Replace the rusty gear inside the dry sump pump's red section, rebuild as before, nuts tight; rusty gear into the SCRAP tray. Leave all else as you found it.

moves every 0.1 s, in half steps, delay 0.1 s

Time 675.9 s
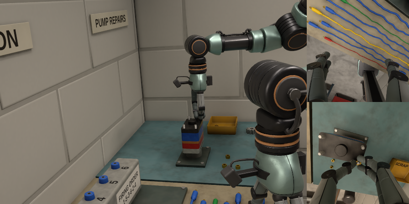C515 R530593552500600500486500599000t500489645i512506646m488506645e610529556 L538587374500600500482500598126t500575645i512426647m488426647e616536388

R503496501500386500500
R503496501500386500500
R503498501500388500500
R503498501500386500500
R502496499500386500500
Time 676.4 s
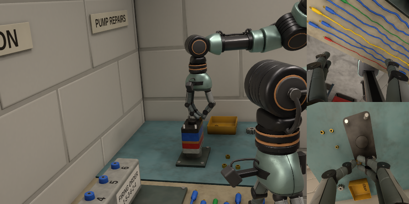C515 R531593552500600500407500537000t500489645i512506646m488505646e610529556 L538587374500600500482500598126t500575645i512426647m488426647e616536388

R502496499500388500500
R502498499500386500500
R502498499500388500500
R502498499500386500500t500513494i500490496m500492496
R502498499500386500500t500515493i500489495m500490495
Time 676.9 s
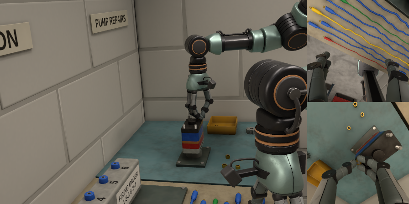C515 R531593552500600500422500438000t500489645i512506646m488506646e610529556 L538587374500600500482500598126t500575645i512426647m488426647e616536388

R501498497500388500500
R501498497500390500500
R501496497500386500500t500513494i500490496m500492497
R503496497500388500500t500515493i500489495m500491496
R503498497500386500500
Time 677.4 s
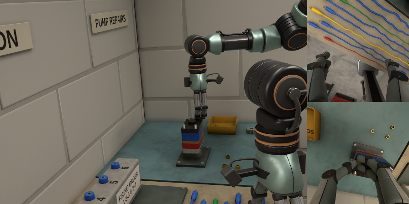C515 R530593552500600500515500401000t500489645i512506646m488505646e610529556 L538587374500600500482500598126t500575645i512426647m488426647e616536388

R503498497500388500500
R503498497500388500500
R504498498500392500500
R504498498500406500500
R504498498500432500500
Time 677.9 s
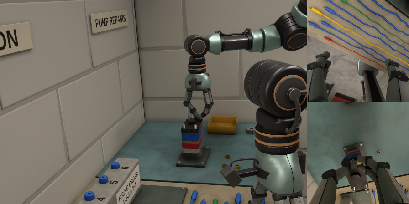C515 R530593552500600500593500463000t500489645i512506646m488506646e610529556 L538587374500600500482500598126t500575645i512426647m488426647e616536388

R504498498500466500500
hold
hold
R504496498502502499500t500512495i500492496m500493497
R504494498502510499500t500504498i500497499m500498499
